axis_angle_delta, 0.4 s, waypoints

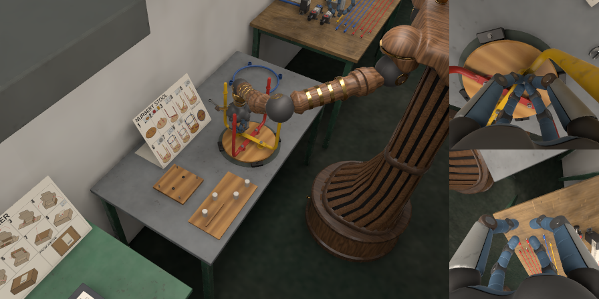R 539 -487 388, 0 0 -100, 43 -90 0, 40, tips 0 -30 179, 30 0 179, 0 30 179, -29 0 178. L 684 344 67, 0 1 -100, 98 -20 0, 8, tips 0 14 180, 14 -1 180, -4 -14 179, -13 2 180. Base. Camera -42 1617 1579, 35 -55 -75, -84 -54 1

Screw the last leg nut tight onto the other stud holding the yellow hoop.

right position: 0.0 0.0 0.0; gripper: 4.0; index: 0.0 0.0 0.0; middle: 0.0 0.0 0.0; ring: 0.0 0.0 0.0
left position: -0.1 0.0 0.4; rotation: -0.02 -0.01 1.00 19.8; gripper: 0.2; thumb: 0.0 -0.2 -0.2; index: -0.6 -0.1 -0.2; middle: 0.3 0.3 -0.1; ring: 0.2 -0.2 -0.1
base: 0.0 0.0 0.0
